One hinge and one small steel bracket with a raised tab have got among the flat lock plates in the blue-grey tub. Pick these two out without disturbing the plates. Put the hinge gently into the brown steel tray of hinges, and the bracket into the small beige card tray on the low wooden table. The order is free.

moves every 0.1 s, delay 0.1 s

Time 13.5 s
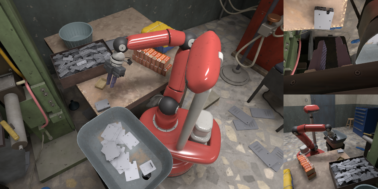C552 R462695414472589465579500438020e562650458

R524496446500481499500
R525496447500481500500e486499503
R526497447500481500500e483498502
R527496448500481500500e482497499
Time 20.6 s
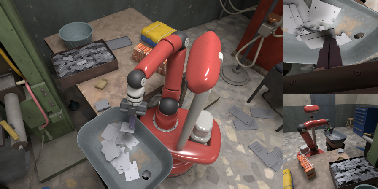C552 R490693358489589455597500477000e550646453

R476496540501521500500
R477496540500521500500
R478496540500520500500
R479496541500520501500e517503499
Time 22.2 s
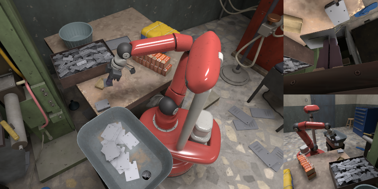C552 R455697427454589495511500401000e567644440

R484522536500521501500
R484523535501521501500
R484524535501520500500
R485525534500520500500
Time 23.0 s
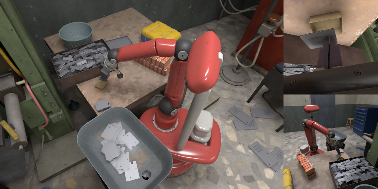C552 R442716454458589519458500409000e546637422

hold
R501499500
hold
hold
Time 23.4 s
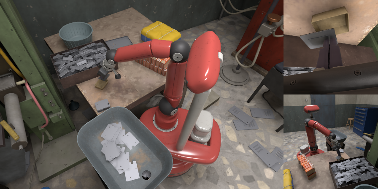C552 R442717456459589521454500411000e545637422

hold
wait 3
R494503494
R488509489500499500500
R487515488
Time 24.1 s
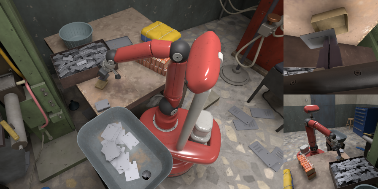C552 R441717455459589521454500411000e544637421

R492519493
R496520497
R499519499
R501515500
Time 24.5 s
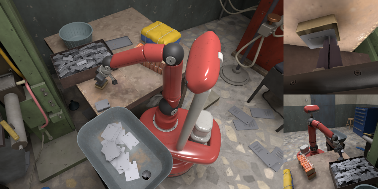C552 R436726452459589521455500411000e535637416

R502512501
R502508501
R500505500
R500502500
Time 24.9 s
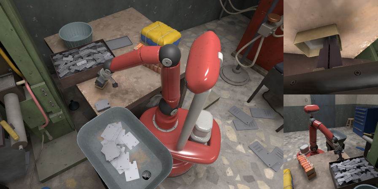C552 R437731452459589521455500411000e533637414

hold
hold
hold
R501500500500500500510
R501500500500499500509
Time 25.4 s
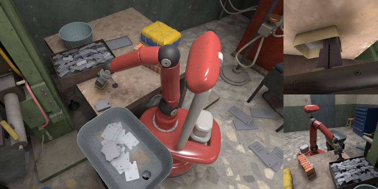C552 R436731452459589521455501411000e533637414

hold
R501499501499500500500
R501497501
R501490501
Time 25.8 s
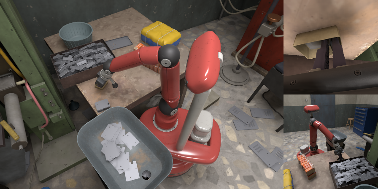C552 R436731452459589520456500410009e532637414

R501481500
R503469498
R507461498500500500540
R514459496500500500540e535501523
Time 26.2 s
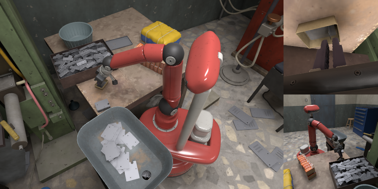C552 R437722451459589520456500410009e537637417

R520463494500500500540
R520471493500500500540
R517478495500500500540
R510489497500500500540
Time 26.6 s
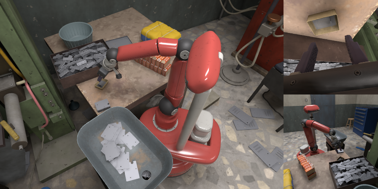C552 R444708449459589520456500410062e552638426

R504496499500500500540
R501500500500500500527
hold
hold
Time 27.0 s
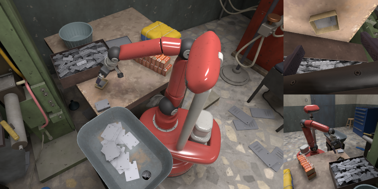C552 R446706448459589520456500410110e556638427

hold
hold
hold
hold
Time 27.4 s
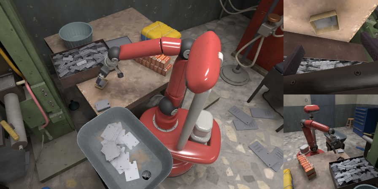C552 R446706448459589520456500410110e555638427

hold
hold
hold
hold
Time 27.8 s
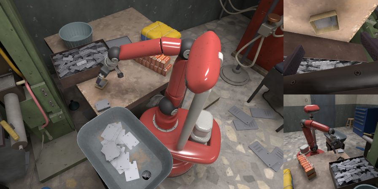C552 R446706448459589520456500410110e555638427

done
